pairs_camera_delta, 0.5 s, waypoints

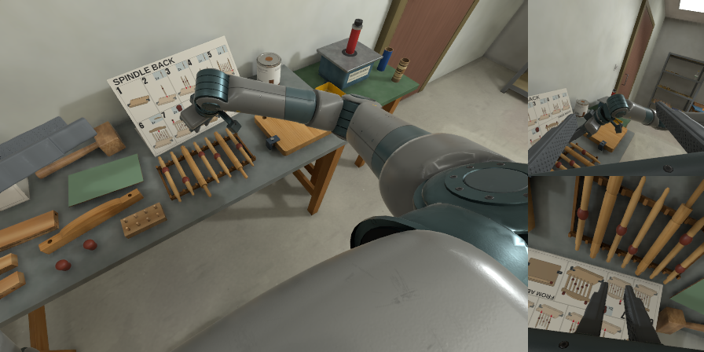R -198 -160 764, -34 9 94, -71 62 -32, 26. L -279 -68 348, 58 -63 52, 75 17 -64, 128. Base. Camera 707, 0 -56 -83

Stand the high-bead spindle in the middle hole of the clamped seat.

R: position x=-96 y=+106 z=+35 rotation rx=-12.6 ry=+10.5 rz=+8.9 | L: position x=-1 y=+1 z=+0 rotation rx=-0.1 ry=+0.1 rz=+0.0 | base forward=+0 left=+0 turn_left=+0.0
